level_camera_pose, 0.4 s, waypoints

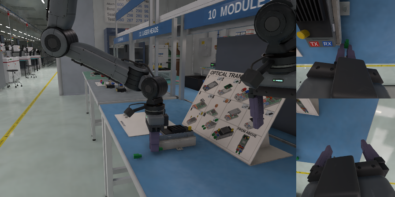R 275 146 413, 23 97 13, 62 -4 -78, 94. L 21 319 696, 0 100 0, 13 0 -99, 12. Base. Camera 341, 0 21 98, 100 0 0
R569536353523597513562496422094 L505580424500600500513500401012 B500500500

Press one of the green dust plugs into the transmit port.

R569537353 L502563431500600500525500403000
